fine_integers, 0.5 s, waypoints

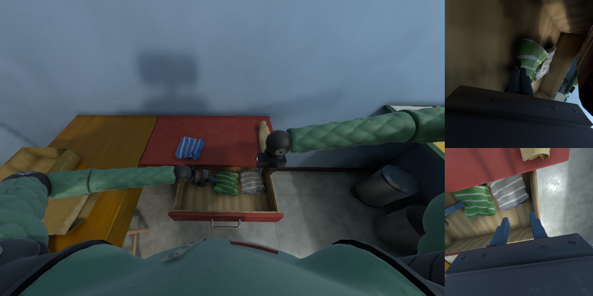R 468 -196 831, 1 0 -100, -1 -100 0, 41. L 503 36 664, 13 -76 -64, -1 -64 77, 3. Base. Head 0 52. Camera 136 0 1433, 62 0 -79, 0 -100 0
46757,-19644,83144,31393,-144,87,4119,50269,3615,66395,22631,613,1519,271,0,0,0,-11,9002

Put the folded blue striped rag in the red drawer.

46756,-19639,83146,31400,-144,86,4119,50276,3879,66652,22621,615,1520,1971,1,4,2,11,8990
